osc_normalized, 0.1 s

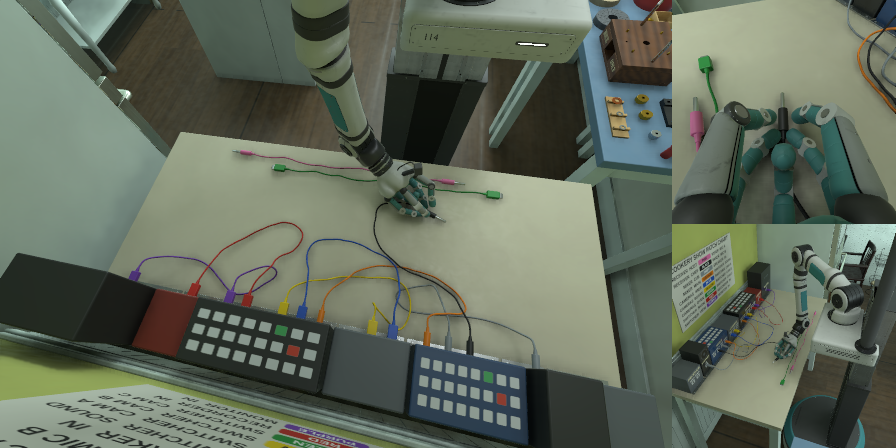R 368 11 13, 32 75 -57, 36 -66 -66, 24, tips 0 -28 146, 27 -9 147, 7 8 146, 12 -17 93, -11 -5 146. Base. Camera 762 -85 735, -39 -15 -91, -21 97 -7

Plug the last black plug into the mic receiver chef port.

[0.000, 0.000, 0.000, 0.000, 0.000, 0.000, 0.77, 0.000, 0.000, 0.000, 0.000, 0.000, 0.000, -0.032, -0.050, -0.036, 0.000, 0.000, 0.000, 0.052, 0.002, -0.032, 0.000, 0.000, 0.000]
